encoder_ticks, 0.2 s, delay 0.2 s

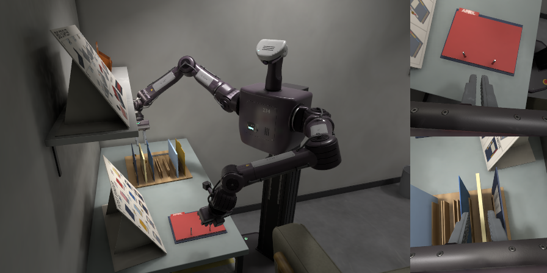R joints -18 124 -34 81 -3 64 60, 422 -554 201, 21 49 -85, 90 -43 -3, 30. L joints 95 34 -111 80 -54 34 -144, 532 81 121, -15 -50 -85, -96 29 0, 7. Torso joints 740. Base. Camera 1115 687 834, -63 -67 -40, -73 69 0
1840,3462,1664,2970,2018,2775,2735,30,3125,2433,783,2963,1437,2429,415,7,740,0,0,2048

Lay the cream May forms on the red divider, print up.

1723,3432,1708,2936,2070,2720,2722,30,3124,2434,783,2964,1437,2429,415,9,740,0,0,2048
